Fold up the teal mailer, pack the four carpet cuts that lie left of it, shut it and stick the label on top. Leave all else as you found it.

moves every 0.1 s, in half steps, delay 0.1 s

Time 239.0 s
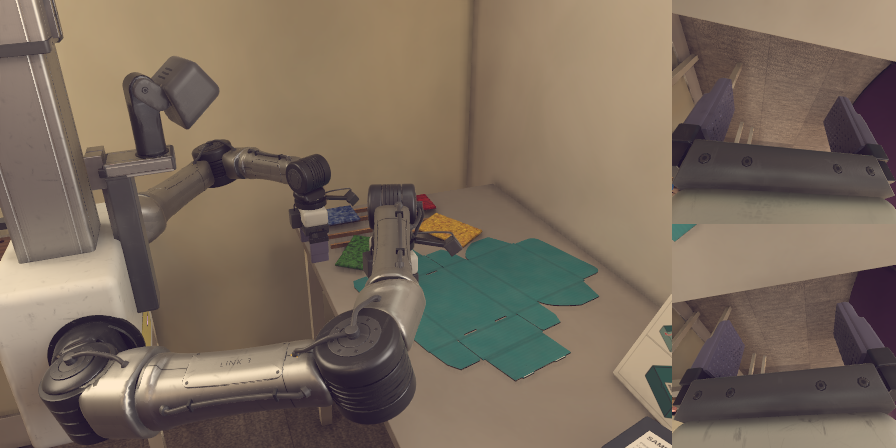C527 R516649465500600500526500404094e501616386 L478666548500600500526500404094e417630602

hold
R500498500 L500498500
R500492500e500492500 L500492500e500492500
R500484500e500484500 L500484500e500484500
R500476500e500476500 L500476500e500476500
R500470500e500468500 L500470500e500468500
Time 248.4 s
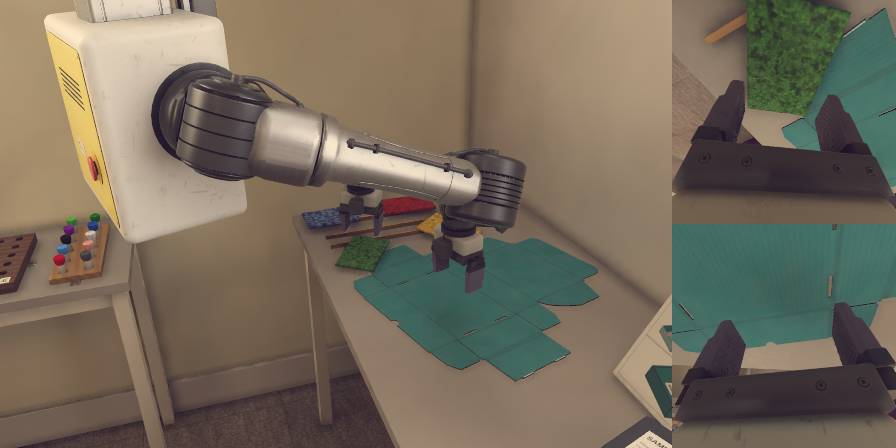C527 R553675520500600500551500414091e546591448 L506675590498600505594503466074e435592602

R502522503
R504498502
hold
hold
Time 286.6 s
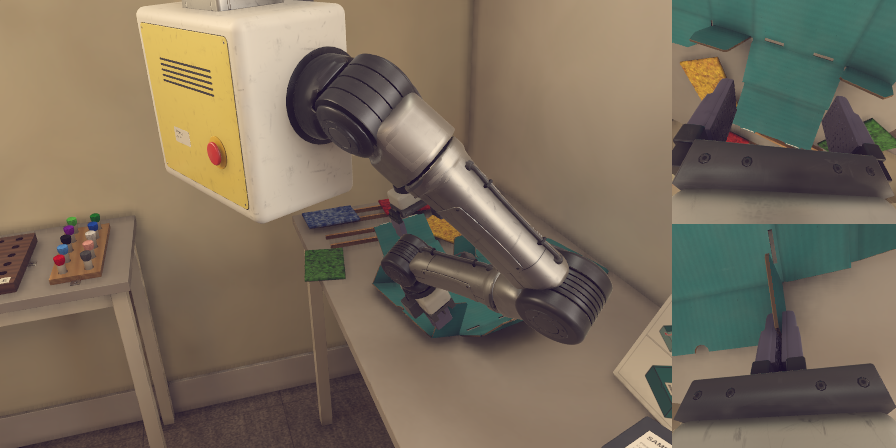C527 R542682498540590520545500410002e571621424 L539662564524596513414527457090e476577607

R511496505487500527500
R512496506487500527500
R512498506487500527500
R512500506487502527500
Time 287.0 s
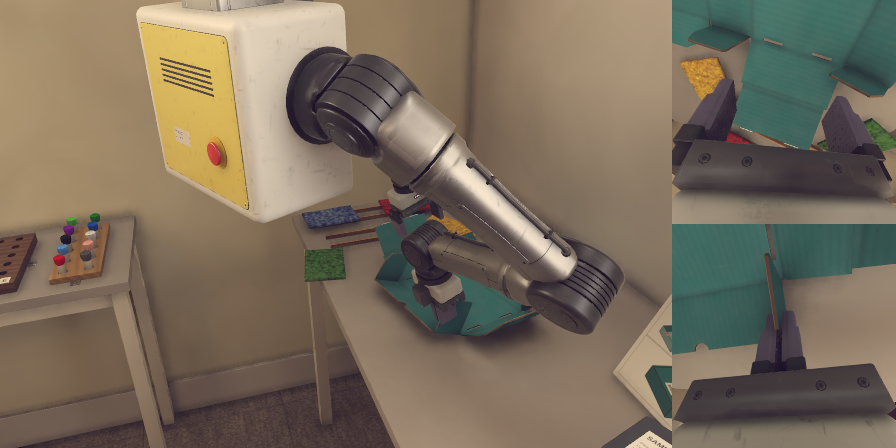C527 R544680499521597511545500411002e574618425 L539662564524596512414527457090e476577607

R513502505487502524500
R513502505487500524500
R515504507486500525500
R515506507487500527500e515486514
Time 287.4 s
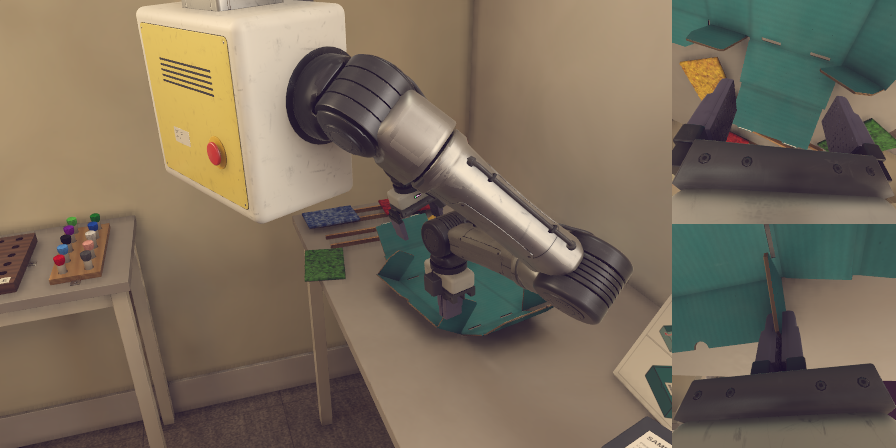C527 R546679500506600504545500410002e577615426 L539662564524596513414527457090e476577607

R513508505487500524500
R513510505487500524500
R513512505487500524500
R513514505489502523500
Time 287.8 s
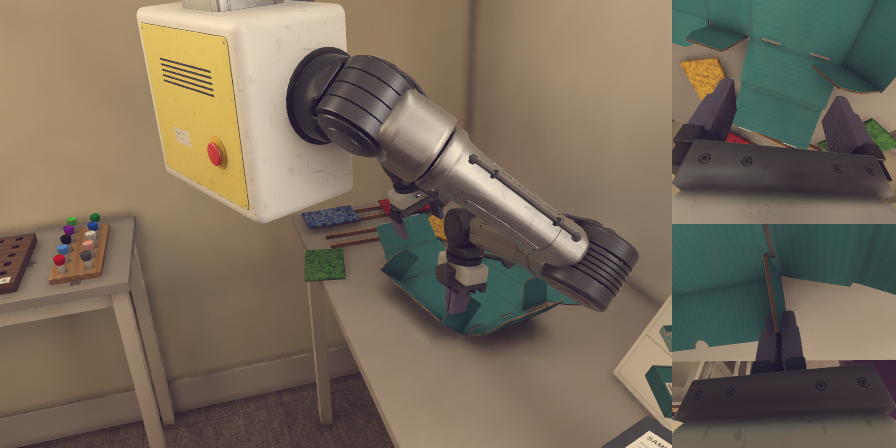C527 R549678501485599493545500411002e580612429 L540662564524596513414527457090e476577607

R513516505488502521500
R512520503488500521500
R512520503488500521500
R510522503488500521500
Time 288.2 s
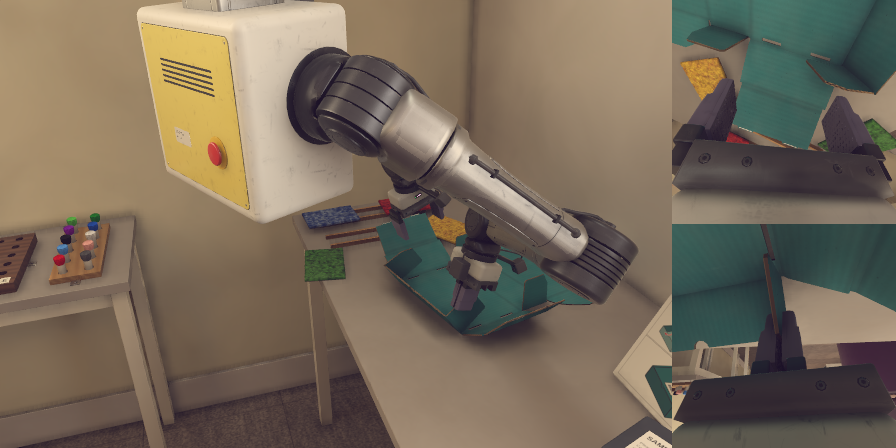C527 R552678503469594485544501410003e581611432 L540662564524596513414527457090e476577607

R508524501486500522500
R506526501487500524500
R504526499488500521500 L497506500
R500528497488500521500 L493532497500502500500
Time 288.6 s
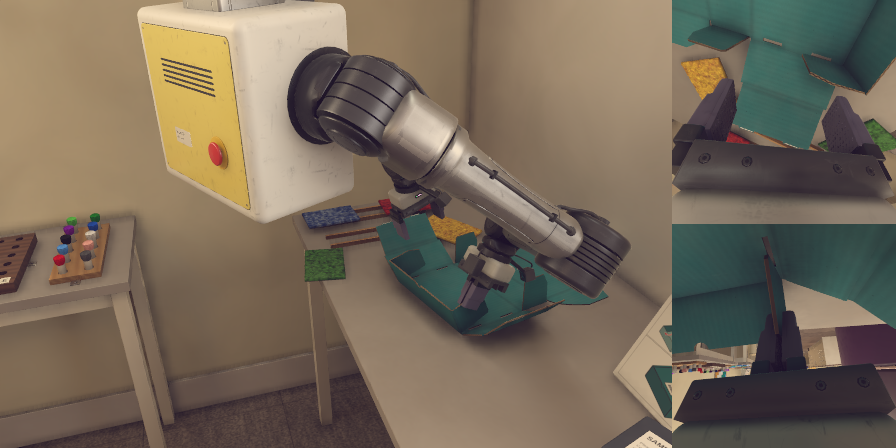C527 R556678505453585477544501410003e580612437 L540662564524596513414527457090e476577607

R500528497488500521500 L492556496
R498528497486500522500 L492546496
R494528495488500521500 L495520496
R490526493492498513500 L497516500
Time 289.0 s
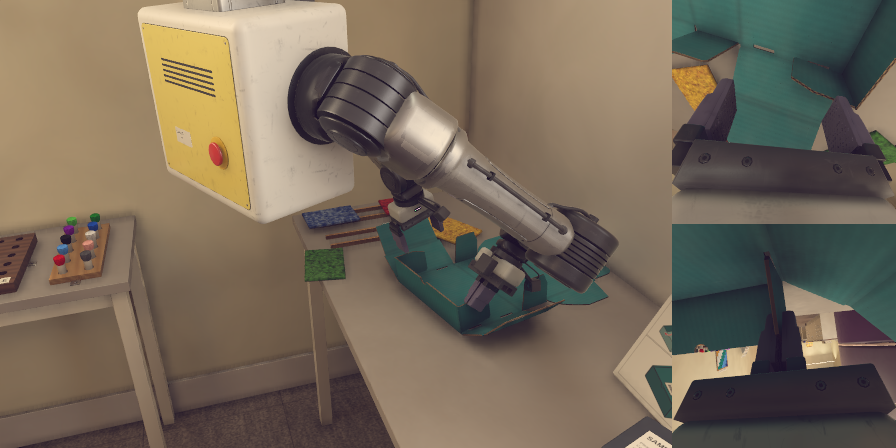C527 R559680506439574471544501410002e579614444 L540670564525596512414528457090e476583606

L495528496
L492522496
L493510497
hold
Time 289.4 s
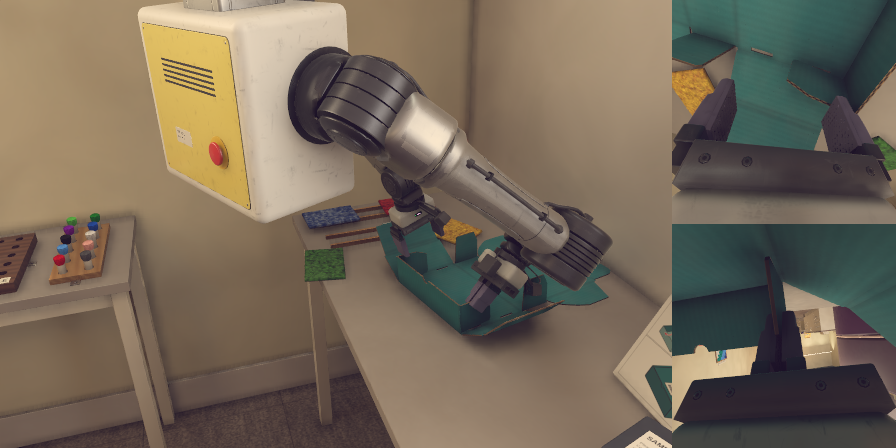C527 R559680506436571469544501410002e578615446 L540673564525596512414527458090e477585605

hold
R483520490499500498510
R483520490499500498507
hold
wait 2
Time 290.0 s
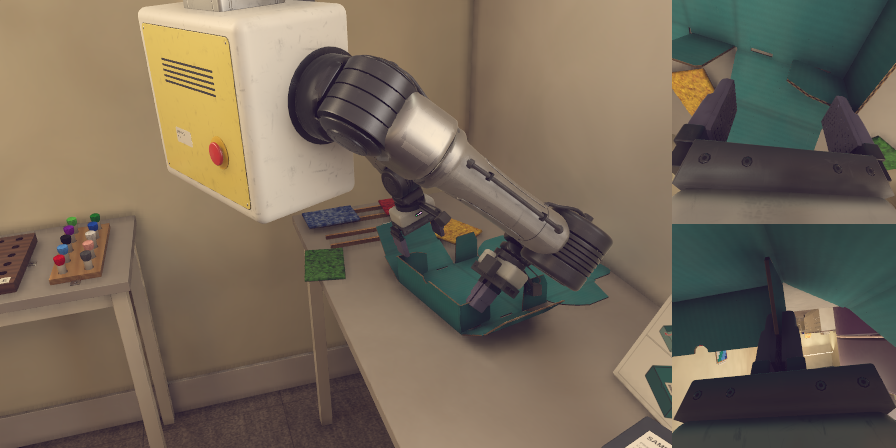C527 R559680506437571469544500410002e578615446 L540673564524596512414527458089e477585605

R494506495500500500500
R504498499500500500507
hold
hold
